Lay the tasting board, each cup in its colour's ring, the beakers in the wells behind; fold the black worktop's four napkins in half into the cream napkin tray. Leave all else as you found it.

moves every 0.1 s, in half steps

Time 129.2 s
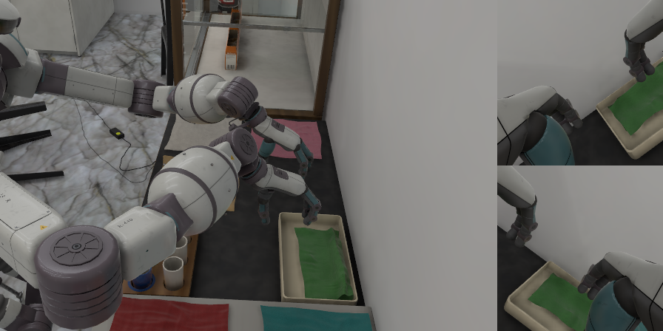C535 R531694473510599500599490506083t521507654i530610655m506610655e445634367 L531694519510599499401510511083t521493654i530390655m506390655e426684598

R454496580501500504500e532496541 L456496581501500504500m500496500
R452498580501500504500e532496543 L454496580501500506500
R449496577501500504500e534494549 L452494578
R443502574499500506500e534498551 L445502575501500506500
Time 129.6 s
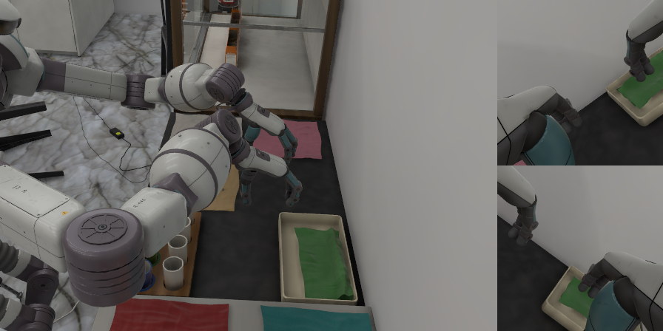C535 R521693487508600501600492506088t521504654i530612655m506612655e452633376 L523693534508600499401508511088t521496654i530388655m506388655e416686612

R440500572e529498545 L442500572501500506500
R437500567499500504500e527498544 L439500566
R432504560e524498542 L434502561501500504500
R427510554499500504500e524502542 L427510556501500506500
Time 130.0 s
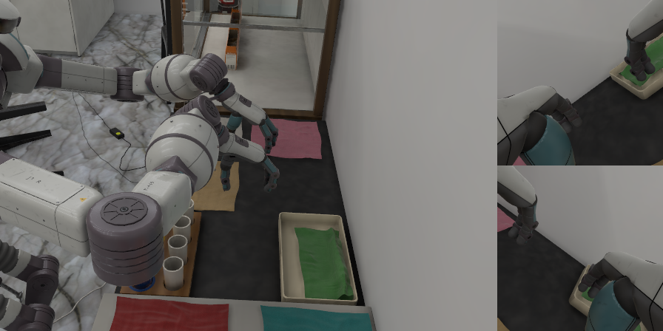C535 R508694502505600500600495506088t521504654i530612655m506612655e458633386 L509694549505600500401505511088t521496654i530388655m506388655e404686625

R424508551e521502539 L424506551
R419510546499500504500e520504541 L423508545499500504500
R418508540e518502541 L420508539499498504500
R415514536499502504500e519506537 L417514536501498506500
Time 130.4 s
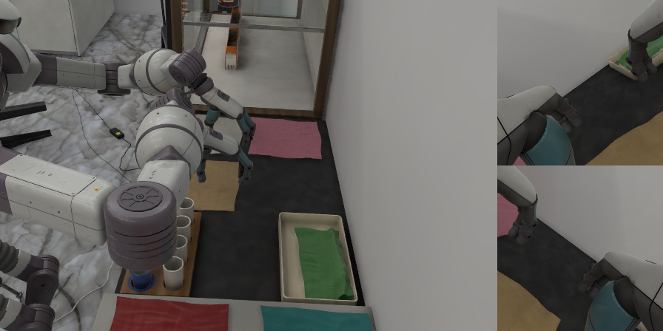C535 R491696512504600500600496506088t521504654i530612655m506612655e462633395 L492696559503600499401503510088t521496654i530388655m506388655e389687637

R415516534501502506500e518508541 L417516534
R418520532 L421518533501500504500
R432532527499500504500 L432532527499498504500
R449550522 L449548520
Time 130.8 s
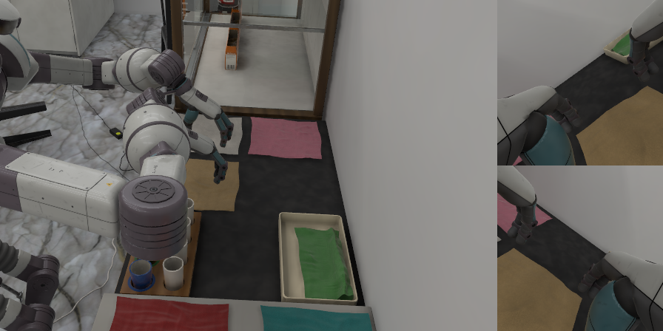C535 R472702519501600500600499505088t521504654i530612655m506612655e465637404 L474702566501600500400501509088t521496654i530388655m506388655e374687645

R472556511e507530525 L472554511501500504500
R489552504e502524512 L491552506
R498538500e500518502 L500540500
R500526498 L500526500500500500500
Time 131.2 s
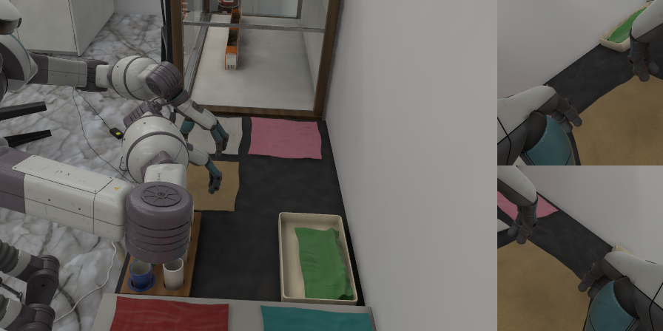C535 R470711520500600500600500505088t521504654i530612655m506612655e466642407 L472712567500600500400500509088t521496654i530388655m506388655e367690647

R500514500 L498512500
hold
R500500500
hold
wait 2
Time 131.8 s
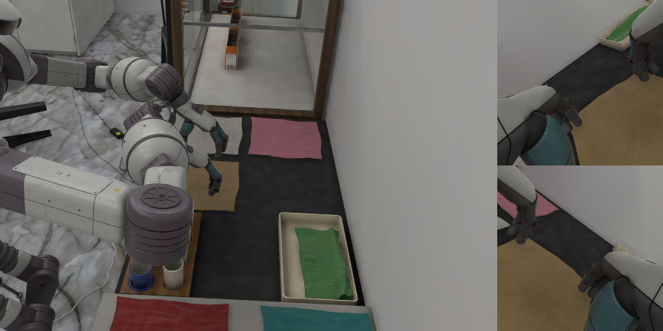C535 R470713520500600500600500505088t521504654i530612655m506612655e466644407 L471713567500600500400500509088t521496654i530388655m506388655e366690647

R500510500 L500512498
R498522500 L500522498
R498530500 L500530498
R498528500 L500530498
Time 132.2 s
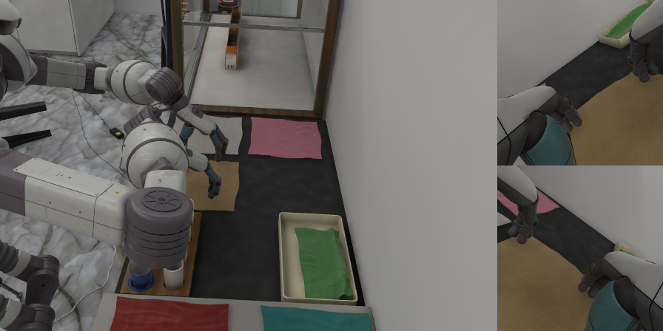C535 R469716520500600500600500505088t521504654i530612655m506612655e466646407 L471716567500600500400500509088t521496654i530388655m506388655e365692646

R498526500e500510502 L498528498
R498524500e500508502 L498524498
R500520500e500506500 L500520500
R498516500 L500516500
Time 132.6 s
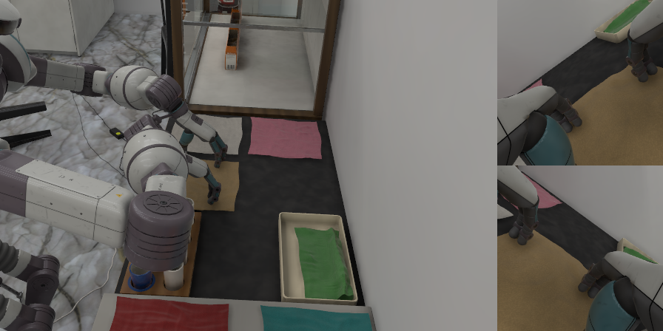C535 R469721520500600500600500505088t521504654i530612655m506612655e466648408 L471722566500600500400500509088t521496654i530388655m506388655e363694646

R498512500 L500510500
R500508500 L500506500
hold
hold
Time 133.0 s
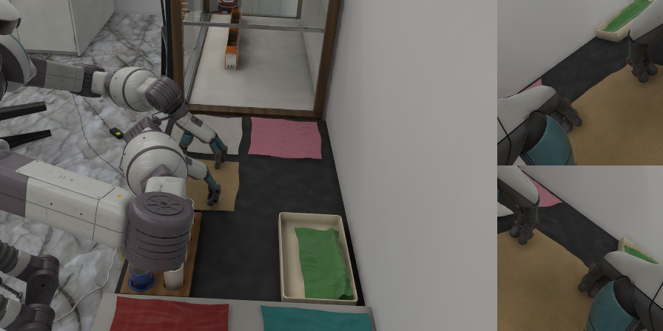C535 R469723520501600500600499505088t521504654i530612655m506612654e466649408 L471723566500600500400500509088t521496654i530388655m506388654e363694646

R500504500t500502500i500497500m500496500 Lt500498500i500503500m500504500
Rt500506500i500493500m500493500 Lt500494500i500507500m500507500
Rt500509500i500490500m500490500 Lt500491500i500509500m500510500
Rt500511500i500490500m500488500 Lt500489500i500510500m500512500
Rt500511500i500490500m500488500 L500504500t500489500i500510500m500512500
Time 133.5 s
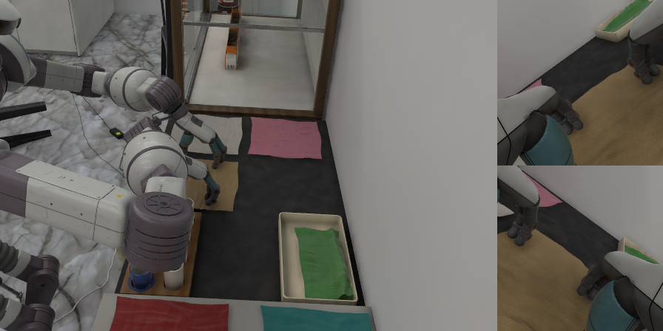C535 R469723520500600500600500505074t521509653i530602655m506605654e466649408 L471723566500600500400500509074t521491653i530398655m506395654e363694646

Rt500510500i500489500m500488500 Lt500490500i500511500m500512500
Rt501510500i500489500m500488500 Lt501490500i500511500m500512500
Rt501510500i500488500m500488500 Lt501490500i500511500m500512500
Rt500510500i500488500m500489500 Lt501490500i500507500m500512500
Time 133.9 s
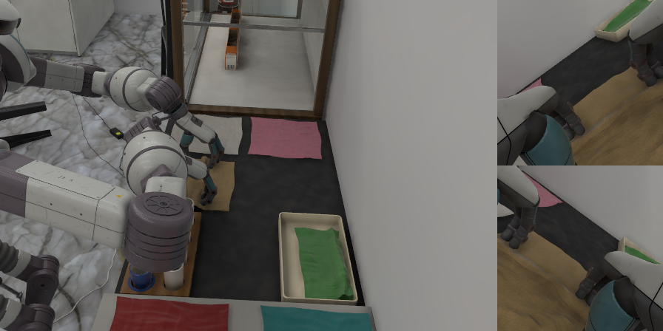C535 R469722520500600500600500505052t521518654i530592655m506590655e466649408 L471723566500600500400500510053t521483654i530410655m506409655e363694646

Rt500511500i500499500m500495500 Lt500489500i500506500m500505500
Rt500511500i500502499m500495500 Lt500488500i500506500m500505500
Rt500501500i500494499m500499500 Lt501496499i500504499m500502499
Rt500504499i500490499m500497500 Lt501492498i500508498m500505499
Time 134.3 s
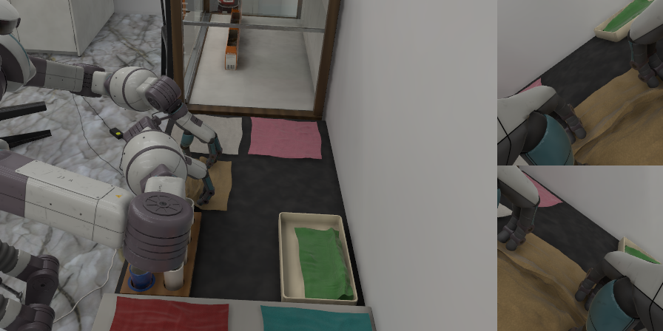C535 R468722520500600500600500505039t521526654i530589655m506583655e466649408 L470722566500600500400500509040t521477654i530417655m506417654e363694646

Rt501508498i500488499m500496499 Lt501490498i500508498m500506499
Ri500492499
Rt501509498i500495499m500497499
Rt500507499i500497500m500497500 Lt501494499i500502500m500502500
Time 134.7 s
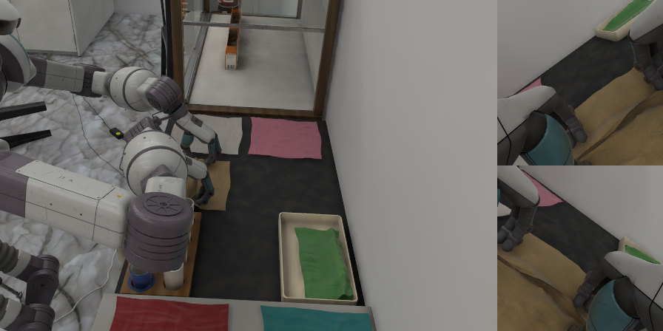C535 R468723520500600500600500505027t522531652i530577654m506579654e466649408 L471723566499600500400499509027t521471653i530424653m506422653e363694646

Li500502500
Rt500505500i500498500m500498500 Lt500495499i500502500m500502500
Ri500497500m500497500 Lt500495500i500503500m500502500
Rt500502500i500498500 Lt500497500i500502500m500502500
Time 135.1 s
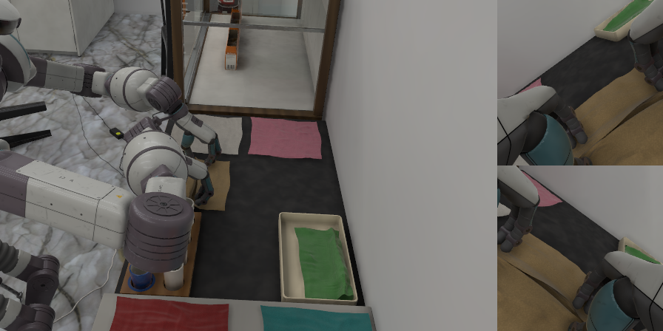C535 R469723520500600500600500505020t522534652i530574654m506576654e466649408 L471723566500600500400500509021t522466652i530427653m506423654e363694646

Lm500502500
Rt500501500m500499500 Lm500502500
Lt500501501i500500501
Rt500500501 Li500499501
hold
Li500501500m500501500
Ri500500501m500499500
hold
Rm500498500
Ri500499500
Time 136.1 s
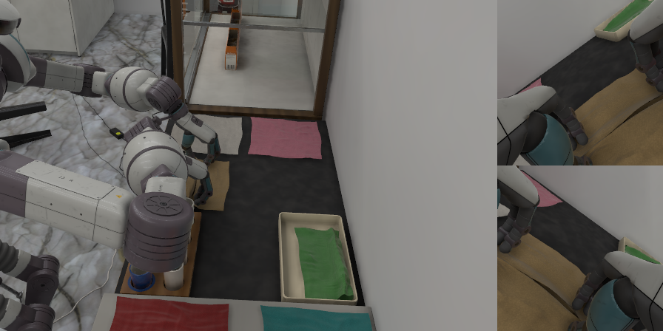C535 R469723520500600500600500505018t522535653i530573655m506573654e466649408 L471723566500600500400500509018t522466653i530428654m506427654e363694646

Rt500501500
Rm500499500
Ri500499500
Rm500499500
hold
Rm500499500
Rt500499500i500503500m500503500 Lt499504500i500496501m500497501
Rt500487501i500517502m499516502 Lt499514501i500482502m499483502
Rt500474500i500530501m500527501 Lt500525501i500473502m500471502
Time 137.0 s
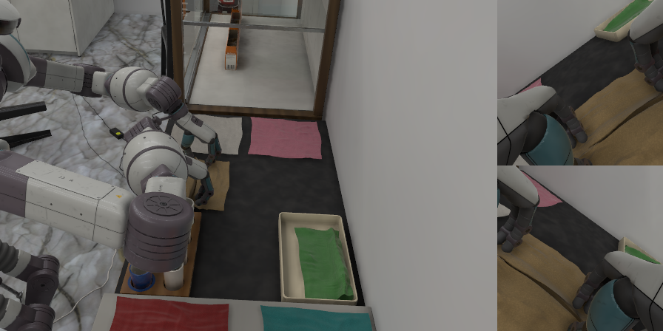C535 R469722520500600500600500505031t522529654i530579655m506582655e466649408 L471723566500600500400500509034t521473653i530420655m506418655e363694646

Rt500471500i500535500m500529500 Lt500526500i500469500m500468500
Rt500479499i500531498m500524499 Lt500519499i500474499m500474499
Rt500491499i500524497m500522497 Lt500508499i500477497m500479498
Rm500518498 Li500488499m500484499
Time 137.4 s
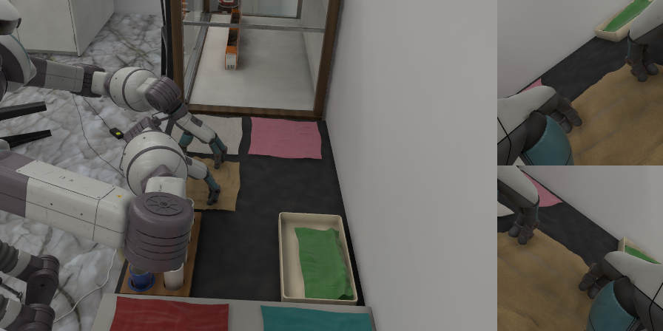C535 R469723520500600500600500505090t521505653i530617653m506614654e466649408 L471723566500600500400500509089t521496653i530385654m506387653e363694646

Ri500500501 Li500498500m500488499
Ri500494501m500498501 Li500504501m500494500
Ri500493501m500493501 Lt500499501i500504501m500498501
Rm500493501 Lm500502501
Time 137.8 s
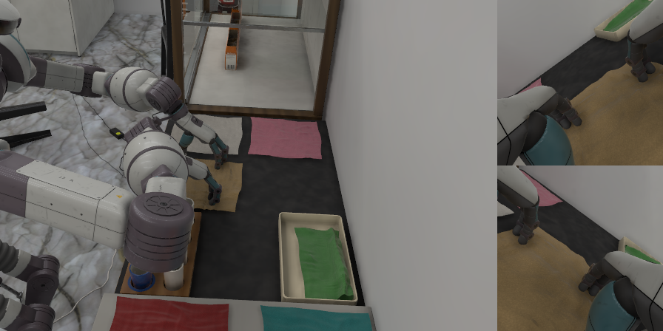C535 R469723520500600500600500505090t522504653i530612654m506616654e466649408 L471723566500600500400500509092t521496653i530387655m506380653e363694646

Rt500499500m500494501 Lt500495501i500502500m500501501
Rm500495501 Lt500491500i500504500m500503501
Rm500495500 Lt500489500i500505500m500505501
Rm500494500
Lm500505500
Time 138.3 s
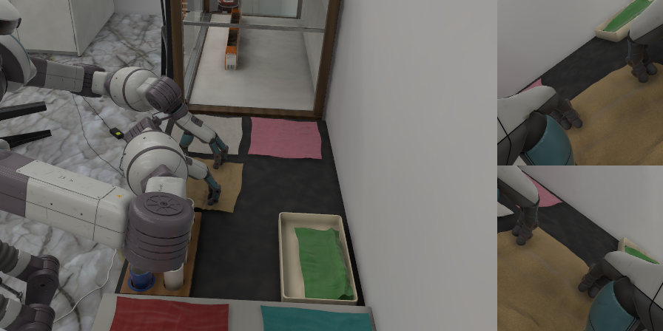C535 R469723520500600500600500505087t522504653i530612654m506612654e466649408 L471723566500600500400500509082t521489653i530392655m506381654e363694646

hold
Rt499499501 Lt500498500
hold
Lt500499500i500499500
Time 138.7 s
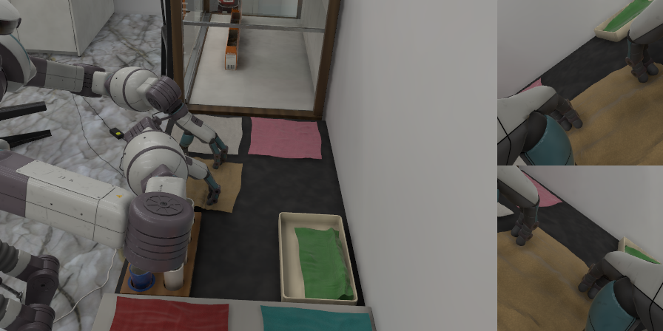C535 R469723520500600500600500505085t521505654i530612654m506610654e466649408 L471723566500600500400500509080t521489653i530393655m506383654e363694646

Lt501500500
hold
Ri500497500m500498500 Li500499500
Rt500503500i500495500
Rt500504500i500495501m500497500 Lt500501500i500499500
hold
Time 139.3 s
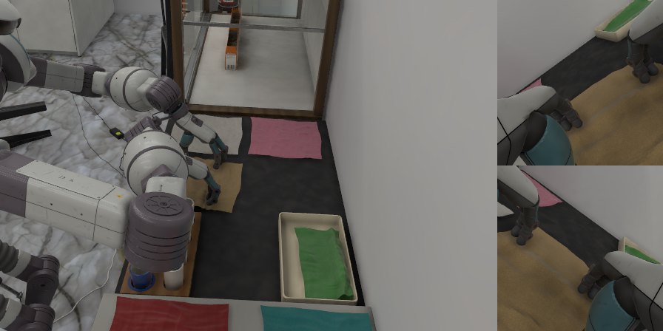C535 R469723520500600500600500505083t521505654i530607655m506609654e466649408 L471723566500600500400500510081t521489653i530392655m506384654e363694646

Rt500502500i500499500
Rt500501500
Rt500500499i500501500
Ri500501500
hold
R500498500t500501500m500498500 L500500500
R500490500i500499499m500497500 L500490500
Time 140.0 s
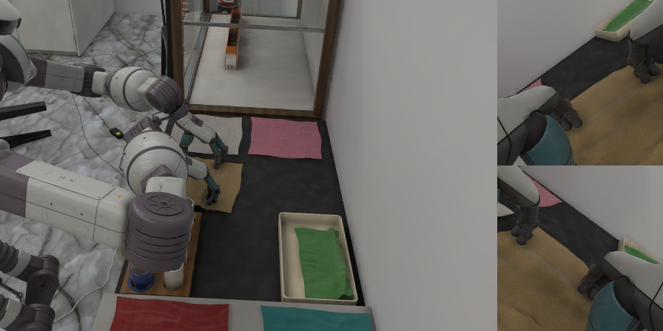C535 R469723520500600500600500505082t522505653i530607655m506608654e466649408 L471723566500600500400500509081t521489653i530391655m506384654e363694646

R500486500i500499500 L500486500
Rt500499500i500505500m500505500 Lt500506500i500498500m500504500
Rm500506500 Li500497500m500503500
hold
